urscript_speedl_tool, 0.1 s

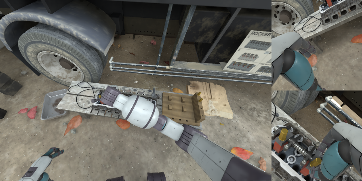R -156 671 393, -1 100 1, -7 -1 100, 16, tips 21 32 153, 23 83 154, 9 54 92. L -431 696 -18, 0 100 0, 10 0 -100, 119, tips 21 13 152, 30 -130 154, 6 -130 154. Base. Head -6 55. Camera 1189, 0 82 57, 100 0 0

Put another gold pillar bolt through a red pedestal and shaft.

speedl(in_tool([-0.005, -0.006, -0.045, 0.05, -0.04, 0.04]), a=5) # right
rq_move(222) # right
set_thumb([0.000, 0.000, 0.000]) # right
set_index([0.000, 0.000, 0.000]) # right
set_middle([0.000, 0.000, 0.000]) # right
speedl(in_tool([0.000, 0.000, 0.000, 0.00, 0.00, 0.00]), a=5) # left
rq_move(0) # left
set_thumb([0.000, 0.000, 0.000]) # left
set_index([0.000, 0.000, 0.000]) # left
set_middle([0.000, 0.000, 0.000]) # left
set_base([0.000, 0.000, 0.00])
set_head([0.00, 0.00])
